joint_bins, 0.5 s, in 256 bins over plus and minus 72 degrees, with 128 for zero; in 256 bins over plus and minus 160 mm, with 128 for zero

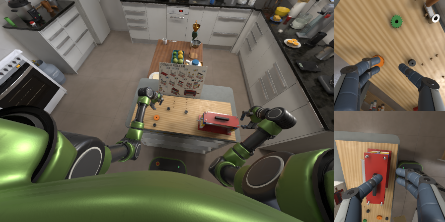R joints 40 4 124 29 -97 143, 429 -441 1164, 0 0 -100, -99 -14 0, 29, tips 0 -24 145, 12 23 146, -12 23 146. L joints -3 8 95 28 -74 135, 558 150 1026, -1 0 -100, 69 -72 -1, 40, tips 0 29 145, 12 -28 147, -12 -28 147. Torso joints 839. Base. Head 8 62. Camera 97 7 1825, 46 6 -88, 13 -99 0

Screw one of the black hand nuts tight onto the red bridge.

128 128 128 128 128 128 59 128 128 128 128 128 128 128 128 128 116 143 95 136 138 109 81 128 128 128 128 128 128 128 128 128 128 128 128 128 128 128
